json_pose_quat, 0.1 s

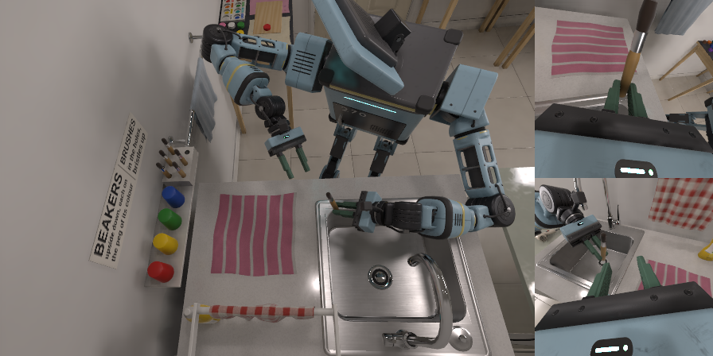R 464 -108 1180, 57 69 -44, 81 -56 18, 45. L 484 35 1073, 6 -84 -54, -99 -10 4, 15. Base. Camera 837 79 1975, -35 -29 -89, -46 88 -11
{"right": {"position": [0.464, -0.108, 1.180], "rotation": [0.178, -0.728, -0.435, -0.499], "gripper": 0.045}, "left": {"position": [0.484, 0.035, 1.073], "rotation": [0.334, 0.657, -0.581, 0.345], "gripper": 0.015}, "base": [0.000, 0.000, 0.000]}

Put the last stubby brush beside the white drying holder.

{"right": {"position": [0.464, -0.109, 1.179]}, "left": {"position": [0.488, 0.004, 1.093], "rotation": [0.347, 0.606, -0.601, 0.389], "gripper": 0.010}}
